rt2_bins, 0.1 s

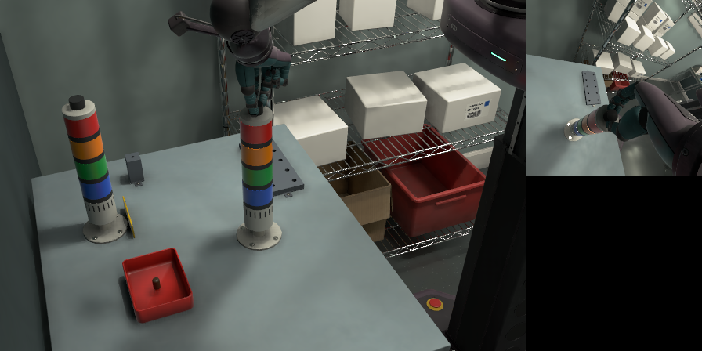R 497 -80 299, 1 -1 -100, -61 -79 0, 17, tips 12 30 123, 24 62 125, 7 63 125, -10 43 56, -22 42 51. Base. Camera 803 772 833, -28 -75 -60, -93 36 -2

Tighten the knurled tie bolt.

0 128 128 128 129 127 101 251 128 128 128 128 128 128 128 128 128 128 128 128 128 128 128 128 128 128
